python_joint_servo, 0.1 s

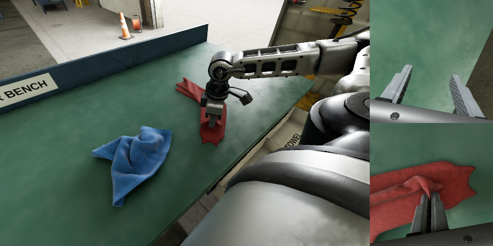R joints 76 89 -91 120 -99 77 -2, 322 -393 252, 0 -1 -100, -55 83 -1, 3. L joints 122 64 -107 116 -72 95 -38, 372 273 431, 0 0 -100, -100 -1 0, 59. Torso joints 363. Base. Head -43 46. Camera 99 -55 657, 51 -48 -72, -68 -73 0
right.servo_j([1.326, 1.561, -1.596, 2.090, -1.719, 1.339, -0.039])
right.gripper.move(0.003)
left.servo_j([2.132, 1.123, -1.869, 2.033, -1.265, 1.659, -0.670])
left.gripper.move(0.059)
torso.move(0.363)
base.move(0.000, 0.000, 0.000)
head.move(-0.751, 0.799)

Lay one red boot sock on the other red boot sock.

right.servo_j([1.324, 1.561, -1.597, 2.087, -1.712, 1.336, -0.041])
right.gripper.move(0.002)
